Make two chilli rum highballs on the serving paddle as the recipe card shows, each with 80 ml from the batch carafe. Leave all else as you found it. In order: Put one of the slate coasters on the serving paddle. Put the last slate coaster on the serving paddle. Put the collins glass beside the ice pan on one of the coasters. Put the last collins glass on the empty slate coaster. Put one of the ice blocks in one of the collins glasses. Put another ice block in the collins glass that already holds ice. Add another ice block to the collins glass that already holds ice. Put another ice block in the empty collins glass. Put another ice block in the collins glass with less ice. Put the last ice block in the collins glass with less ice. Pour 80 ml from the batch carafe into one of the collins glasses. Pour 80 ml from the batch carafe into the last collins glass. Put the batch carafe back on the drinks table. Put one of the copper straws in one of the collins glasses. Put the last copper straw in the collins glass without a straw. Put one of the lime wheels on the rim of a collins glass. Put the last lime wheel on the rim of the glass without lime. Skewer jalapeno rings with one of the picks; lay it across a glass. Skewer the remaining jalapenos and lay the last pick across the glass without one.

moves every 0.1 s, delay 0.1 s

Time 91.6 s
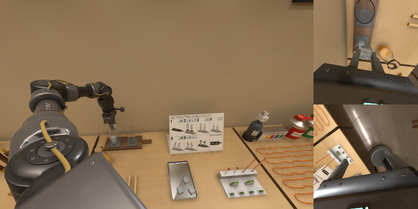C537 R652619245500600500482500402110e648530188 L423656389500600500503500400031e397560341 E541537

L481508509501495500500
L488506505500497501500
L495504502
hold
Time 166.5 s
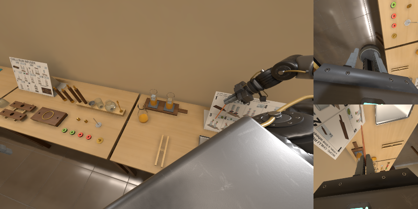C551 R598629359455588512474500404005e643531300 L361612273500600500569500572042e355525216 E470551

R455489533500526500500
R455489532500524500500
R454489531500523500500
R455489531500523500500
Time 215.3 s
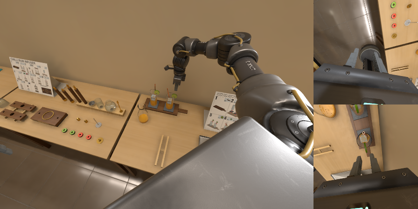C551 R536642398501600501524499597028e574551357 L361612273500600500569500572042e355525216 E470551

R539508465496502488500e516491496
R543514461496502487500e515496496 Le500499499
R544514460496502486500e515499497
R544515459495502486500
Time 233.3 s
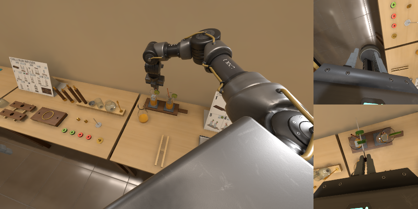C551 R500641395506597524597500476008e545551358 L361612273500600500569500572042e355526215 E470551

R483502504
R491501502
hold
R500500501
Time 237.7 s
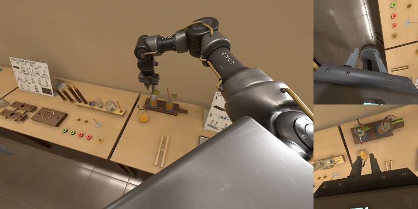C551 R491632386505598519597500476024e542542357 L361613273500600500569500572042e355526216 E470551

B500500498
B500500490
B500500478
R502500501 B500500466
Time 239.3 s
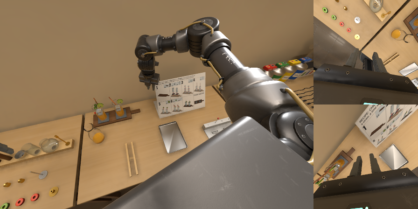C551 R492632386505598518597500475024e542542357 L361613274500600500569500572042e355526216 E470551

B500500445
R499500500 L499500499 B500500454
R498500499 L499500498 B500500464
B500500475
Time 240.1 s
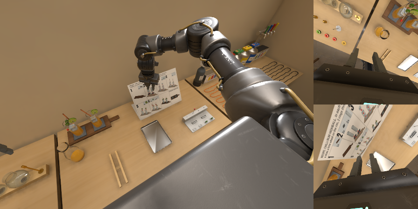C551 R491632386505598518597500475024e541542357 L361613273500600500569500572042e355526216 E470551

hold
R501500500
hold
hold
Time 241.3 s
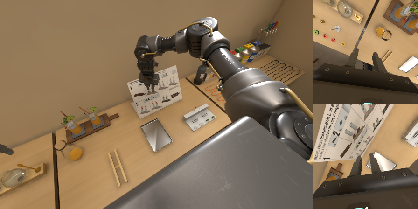C551 R491633386505598518597500475024e541543357 L361614273500600500569500572042e355526216 E470551

R500520500e500521500 L500520500e500521500
R500521500e500522500 L501521499e500522500
R501521500e500521500 L501521499e500522500
R500516500e501517500 L500516500e501518499
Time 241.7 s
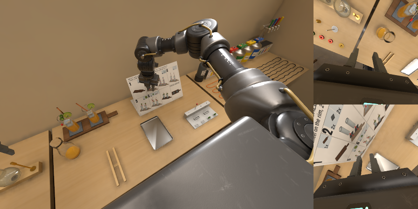C551 R491634386505598518597500475024e541543357 L361614273500600500569500572042e355527216 E470551

R500508500e501510500 L500508500e501511499
hold
hold
hold
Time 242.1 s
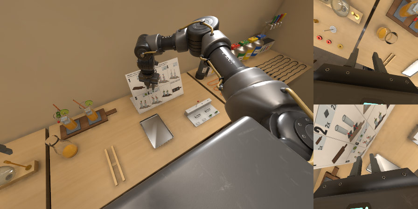C551 R491631386505598518597500475024e542541357 L361612273500600500569500572042e355526215 E470551

hold
R515504499494505502504e515498502
R532506498487510504500e530497503
R548505499483515507500
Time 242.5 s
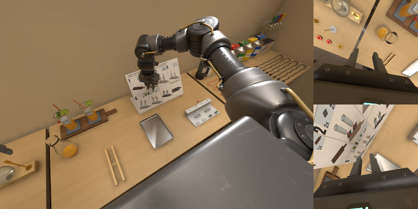C551 R493632386504599516596500473024e544542358 L361613273500600500569500572042e355526216 E470551

R554503499481517509500
R556500499480518511500
R555499499480517512500
R553498500481517513500
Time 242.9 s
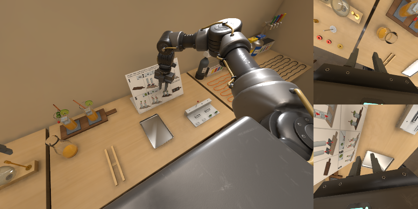C551 R513633386493599489587501452028e564543358 L361612273500600500569500572042e355526215 E470551

R552498500482517513500
R552499500483517514500
R553500501484517516500 L500500500
R553502501486517516500e526510491
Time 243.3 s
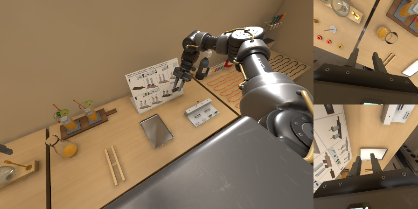C551 R536633386470590469573500432028e583548355 L361613273500600500569500572042e355526216 E470551

R552505500487515515500e515508494
R551510499490512512500e505514497
R550515498493509510500e502521498
R546519497e502522496
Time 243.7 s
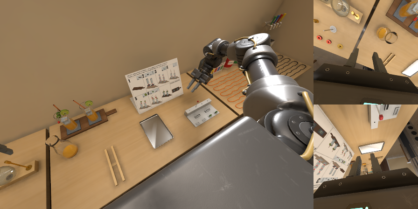C551 R557635387445575462556500417028e589553353 L361613273500600500569500572042e354526216 E470551

R541523495499502502500e503523496
R531524495
R523521495
R515516496
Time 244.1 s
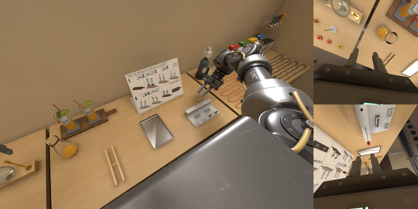C551 R575644385439570463552500415028e591563351 L361613273500600500569500572042e355526216 E470551

R509511497
hold
hold
R500500500
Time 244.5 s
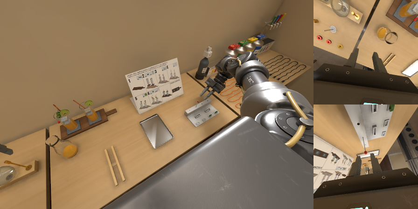C551 R579649384440570463552500415028e591568350 L361613273500600500569500572042e355526216 E470551

hold
hold
hold
R493509495
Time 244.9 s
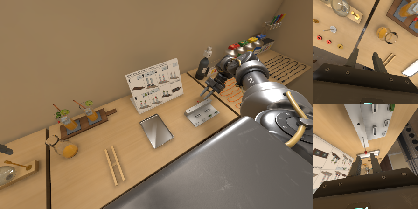C551 R579649384440571463552500415028e591568350 L361613273500600500569500572042e355526216 E470551

R486517491
R483519489
R485516492
R491510495
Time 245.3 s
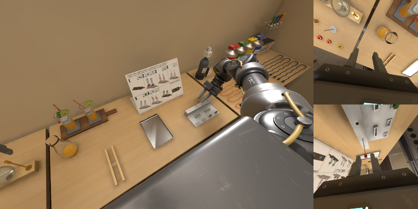C551 R575654381440571463552500415028e592569349 L361613273500600500569500572042e355526216 E470551

hold
hold
R501499500500500500472
hold
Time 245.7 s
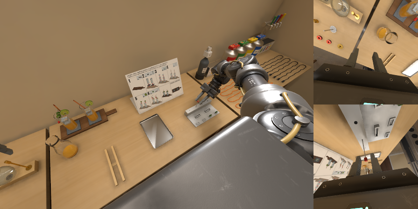C551 R572657380440571463552500415028e592571349 L361613273500600500569500572042e355526216 E470551

hold
hold
hold
hold
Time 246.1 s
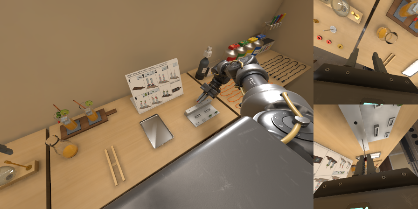C551 R573657380440571463552500415008e592571349 L361613273500600500569500572042e355526216 E470551

hold
hold
R499485500
R499470499
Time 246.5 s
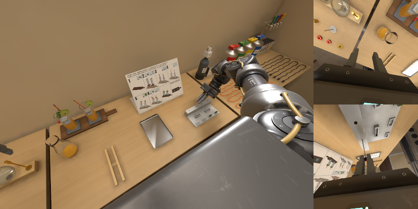C551 R573657380440571463552500415008e592571349 L361613273500600500569500572042e355526216 E470551

R498462495501499501500
R495466489503498501500
R491476479507497502500
R487486471511495503500
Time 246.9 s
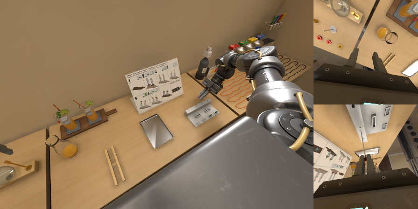C551 R572644378440571464553502415008e602559346 L361613273500600500569500572042e355526216 E470551

R487492466515494503500
R488495460519492503500
R491499453523491503500
R496504449525490503500
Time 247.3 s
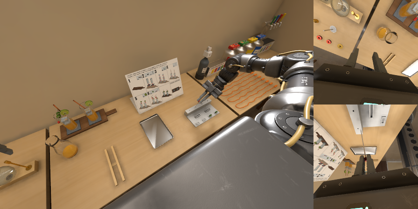C551 R566640364440576473560521423008e625555329 L361613273500600500569500572042e354526216 E470551

R504509449526489502500
R512514451526488501500
R520518454526487499500
R527522459526487498500
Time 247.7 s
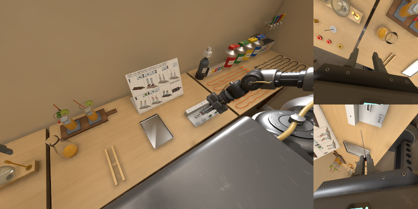C551 R568643344441580493570547446008e640548310 L361613273500600500569500572042e355526216 E470551

R532525465526487496500
R537528472526487495500
R542530480526487493500
R547531489526487492500e498505506
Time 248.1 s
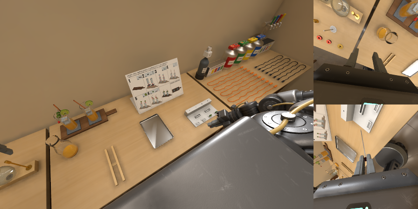C551 R580653330444582512580557480008e645543299 L361613273500600500569500572042e355526216 E470551

R548530498525487491500e492512520
R549530507525488489500e487522530
R547528516524488488500e486532531
R546526523524488487500e484538527
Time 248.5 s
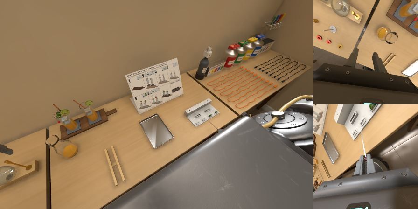C551 R600666329450580532587548515008e642547305 L361613273500600500569500572042e355526216 E470551

R542523528522489486500e486540518
R536519531521490486500e490536508
R532517530518491487500e494532500
R527514527515493489500e496527496
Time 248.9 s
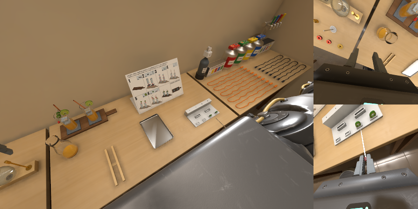C551 R618675340458576550588522542008e637562313 L361613273500600500569500572042e355526216 E470551

R520510522512495491500e496522497
R513507516508497494500e496517499
R507505510505498496500
R503502505
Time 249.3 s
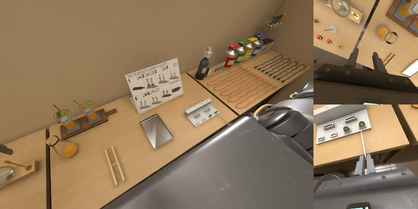C551 R627679349462571559585502552008e635572312 L361613273500600500569500572042e355526216 E470551

hold
R500500500
hold
hold
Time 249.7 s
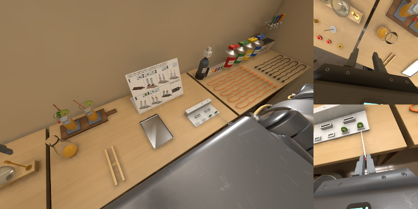C551 R628680350463571560585500553008e635573312 L361613273500600500569500572042e355526216 E470551

hold
hold
hold
hold
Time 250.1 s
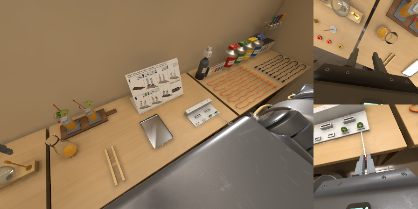C551 R628680350463571560585500553008e635573312 L361613273500600500569500572042e355526216 E470551

R501500500
R501501500
hold
hold
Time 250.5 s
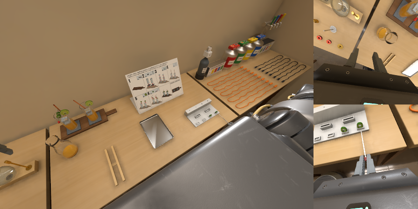C551 R628680350463571560585500553008e635573312 L361613273500600500569500572042e355526216 E470551

hold
R496499506
R492498512
R490498516
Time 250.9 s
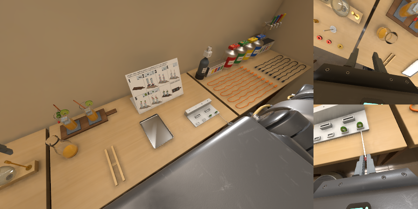C551 R627680351463571560585500552008e635573312 L361613273500600500569500572042e355526216 E470551

R489499517
R488500520
R488500521
R488499521
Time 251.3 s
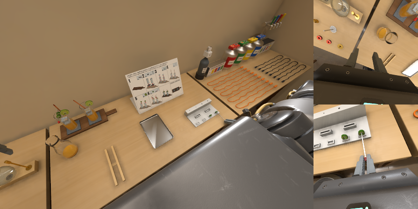C551 R623680358463571560585500553008e634571314 L361613273500600500569500572042e355526216 E470551

R489499518
R492500513
R495500509
R497500505
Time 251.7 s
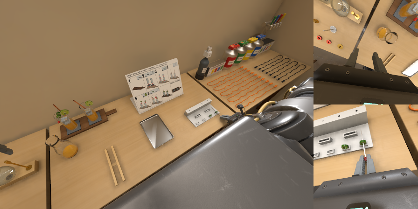C551 R619680365463571560585500552008e633570315 L361613273500600500569500572042e355526216 E470551

R499498501
R500492499
R500486498
R499487491
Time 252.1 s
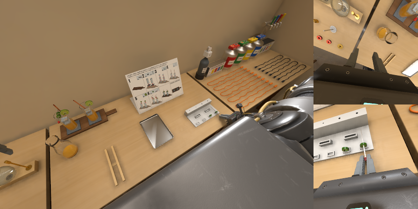C551 R618678367463571560585500552008e634569315 L361613273500600500569500572042e355526216 E470551

R498490482
R497495472
R496499465
R495501462
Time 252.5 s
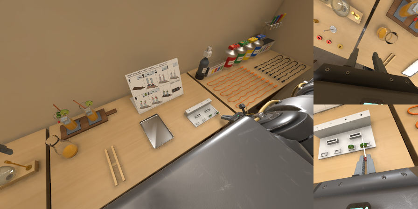C551 R617674360463571560585500552008e636563314 L361613273500600500569500572042e355526216 E470551

R495502463
R496506469
R497510478
R499512487
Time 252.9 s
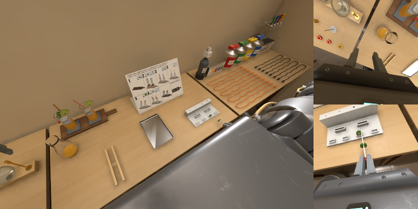C551 R615675345463571560585500552008e636566312 L361613273500600500569500572042e355526216 E470551

R500511495
R500506500
hold
hold
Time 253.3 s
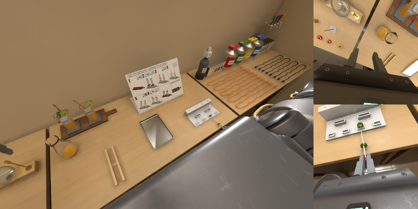C551 R615679342463571560585500553008e635571312 L361613273500600500569500572042e355526216 E470551

hold
R500500500
hold
hold
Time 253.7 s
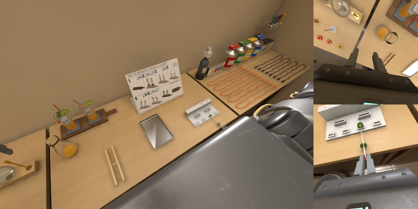C551 R615679342463571560585500553008e635571312 L361613273500600500569500572042e355526216 E470551

hold
hold
hold
R496500507
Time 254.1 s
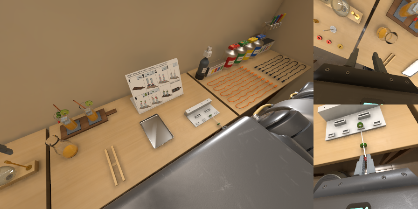C551 R615679342463571560585500553008e635571312 L361613273500600500569500572042e355526216 E470551

R492501514
R490500518
R489500518
R489499519
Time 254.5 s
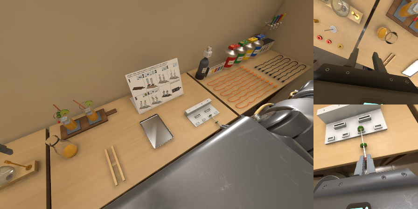C551 R612680346463571560585500553008e635570313 L361613273500600500569500572042e355526216 E470551

R490500517
R492500513
R494500509
hold
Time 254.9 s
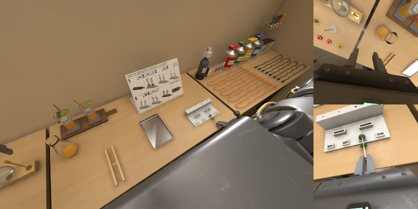C551 R608680353463571560585500552008e634569314 L361613273500600500569500572042e355526216 E470551

hold
hold
R500489500501500501500
R499479501503500502500
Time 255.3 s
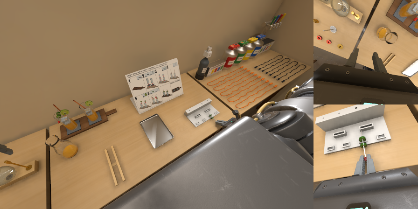C551 R607680354463571560585500552008e634569314 L361613273500600500569500572042e355526216 E470551

R495474505504500502500
R487474510505500503500
R476476519
R467478526
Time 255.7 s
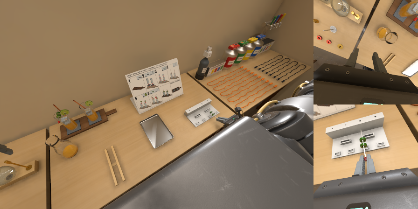C551 R606672356462567563585500552008e636563314 L361613273500600500569500572042e355526216 E470551

R459479528
R456479525
R452480520
R451482515
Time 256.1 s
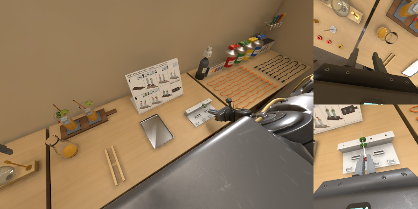C551 R589662367461566564585500552008e636557314 L361613273500600500569500572042e355526216 E470551

R450485510
R447486507
R446488502e488513515
R447489498
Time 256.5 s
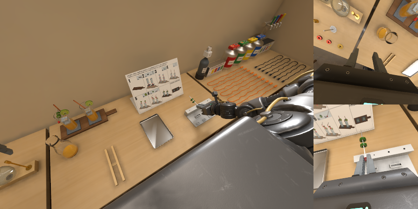C551 R568655371461566564585500552008e634559318 L361613273500600500569500572042e355526216 E470551

R446489496
R447492493
R446492492
R447493491
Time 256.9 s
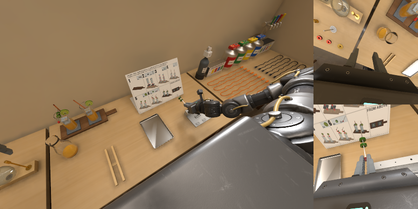C551 R546651369461566564585500552008e627566325 L361613273500600500569500572042e355526216 E470551

R446493490
R447493489
R448493488e461525521
R447492487e457523521
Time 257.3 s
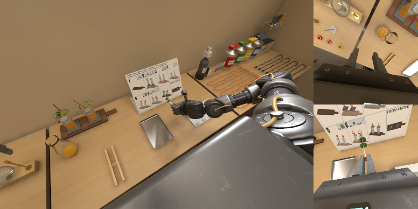C551 R526648366461566564585500552008e615577333 L361613273500600500569500572042e355526216 E470551

R447493487e454522520
R448493487e454521517
R454495488e459525509
R459494489e466539495
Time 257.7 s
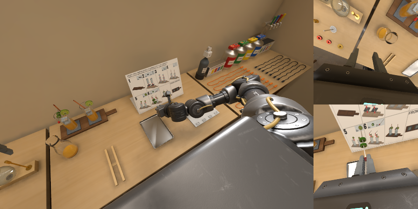C551 R504645360461566564585500552008e596587341 L361613273500600500569500572042e355526216 E470551

R461495490500500500500e468557476
R457494489e461565466
R453492489e451553472
R448489489e444531486
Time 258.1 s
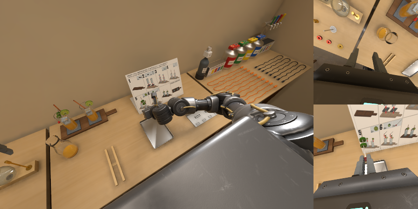C551 R484643355460566564585500552008e581608332 L361613273500600500569500572042e355526216 E470551

R446489490e443515497
R446490490
R448489491
R448488491
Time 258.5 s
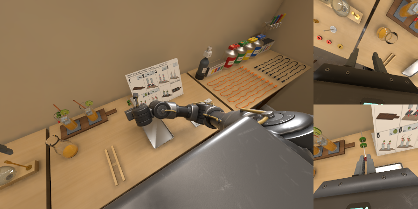C551 R465639351461566564585500552008e558618328 L361613273500600500569500572042e355526216 E470551

R448487492
R447487493
R448487494
R447485496
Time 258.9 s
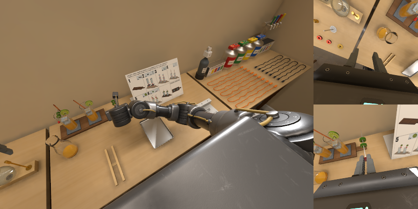C551 R441634347461566565585500552008e535615327 L361613273500600500569500572042e355526216 E470551

R448484498
R448483500500500501500
R450483501
R453483501
